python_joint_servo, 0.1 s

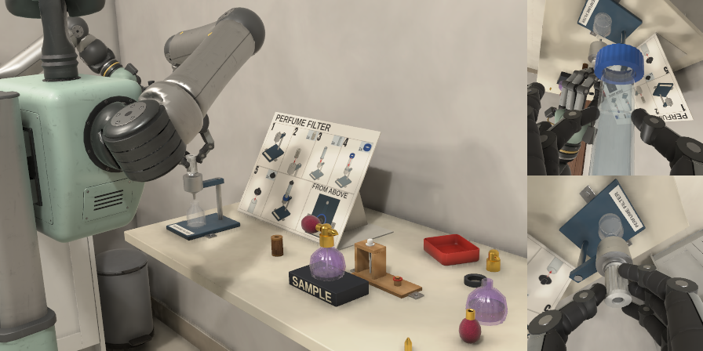R joints 118 -12 -103 81 -57 17 49, 497 243 199, 18 31 -93, -79 61 5, 22, tips 0 -18 145, 23 13 145, 0 21 147, -23 13 145. L joints 64 86 -34 101 -84 39 -38, 484 387 306, 31 -68 -67, 91 42 0, 33, tips 0 26 144, 23 -80 145, 0 -24 146, -23 -78 145. Torso joints 726. Base. Camera -535 -1236 625, 63 73 -26, 75 -66 -5
right.servo_j([2.052, -0.213, -1.804, 1.405, -0.998, 0.291, 0.851])
right.gripper.move(0.022)
right.move_thumb(0.000, -0.018, 0.145)
right.move_index(0.023, 0.013, 0.145)
right.move_middle(0.000, 0.021, 0.147)
right.move_ring(-0.023, 0.013, 0.145)
left.servo_j([1.125, 1.497, -0.602, 1.759, -1.465, 0.677, -0.670])
left.gripper.move(0.033)
left.move_thumb(0.000, 0.026, 0.144)
left.move_index(0.023, -0.080, 0.145)
left.move_middle(0.000, -0.024, 0.146)
left.move_ring(-0.023, -0.078, 0.145)
torso.move(0.726)
base.move(0.000, 0.000, 0.000)

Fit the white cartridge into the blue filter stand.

right.servo_j([2.042, -0.215, -1.809, 1.408, -0.993, 0.279, 0.852])
right.gripper.move(0.006)
right.move_thumb(0.000, -0.009, 0.142)
right.move_index(0.023, 0.012, 0.145)
right.move_middle(0.000, 0.008, 0.143)
right.move_ring(-0.023, 0.012, 0.145)
left.servo_j([1.126, 1.497, -0.602, 1.757, -1.466, 0.677, -0.671])
left.gripper.move(0.018)
left.move_thumb(0.000, 0.005, 0.137)
left.move_index(0.023, -0.079, 0.145)
left.move_middle(0.000, 0.006, 0.133)
